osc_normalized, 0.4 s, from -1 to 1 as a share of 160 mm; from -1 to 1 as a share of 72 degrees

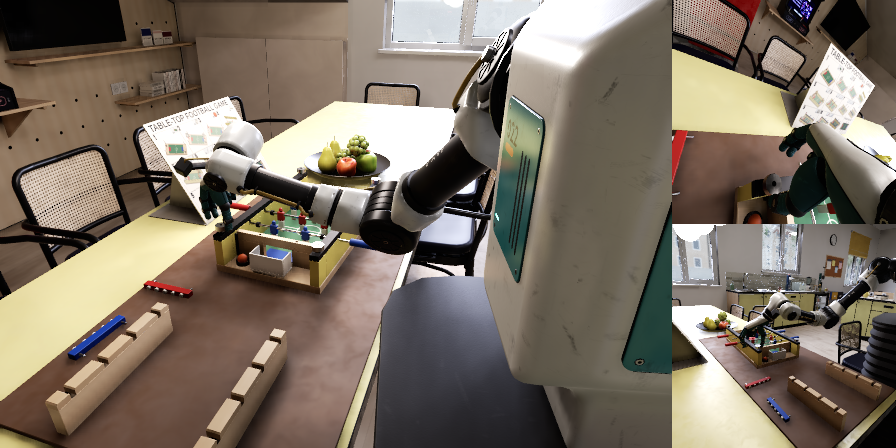R 531 -528 870, 4 -4 -100, 70 -71 5, 59, tips 9 8 124, 24 82 125, 6 82 125, -10 40 66, -21 39 60. Base. Camera 166 289 1286, 11 -89 -45, -99 -13 0

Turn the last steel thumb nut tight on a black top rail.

[0.118, -0.005, 0.002, 0.000, 0.000, 0.000, -0.16, 0.021, 0.015, -0.003, 0.000, 0.000, 0.000, 0.000, 0.000, 0.000, 0.000, 0.000, 0.000, 0.000, 0.000, 0.000, 0.000, 0.000, 0.000]
